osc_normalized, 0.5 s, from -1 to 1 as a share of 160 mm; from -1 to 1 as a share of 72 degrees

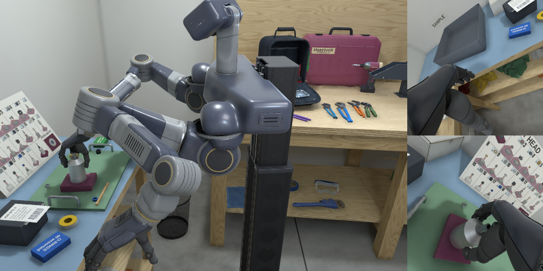R 545 -152 103, 0 -1 -100, 98 -22 0, 59, tips 15 10 124, 24 84 126, 7 84 126, -10 42 62, -22 40 57. L 296 407 182, 0 0 -100, -100 0 0, 96, tips 15 12 123, 21 -106 124, 4 -106 125, -13 -107 122, -28 -104 102. Base. Camera 180 924 699, -8 -90 -42, -100 9 1

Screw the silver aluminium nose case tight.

[0.004, -0.002, 0.002, 0.000, 0.000, 0.591, -0.22, 0.000, 0.000, 0.000, 0.000, 0.000, 0.000, 0.000, 0.000, 0.000, 0.000, 0.000, 0.012, 0.001, -0.003, 0.007, 0.000, -0.002, 0.001, 0.000, 0.000, 0.000, -1.00, 0.000, 0.000, 0.000, 0.000, 0.000, 0.000, 0.000, 0.000, 0.000, 0.000, 0.000, 0.000, 0.000, 0.000, 0.000, 0.000, 0.000, 0.000]
